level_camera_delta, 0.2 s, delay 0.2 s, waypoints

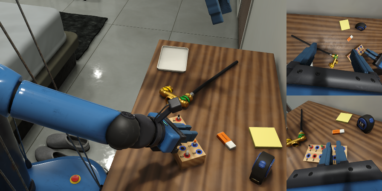R 121 580 542, 72 52 46, 54 0 -84, 14. L 223 377 808, 36 88 -30, -43 -13 -89, 94. Camera 1437, 1 64 77, 100 -1 0

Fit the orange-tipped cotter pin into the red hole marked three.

R507509505500500500500 L500500500
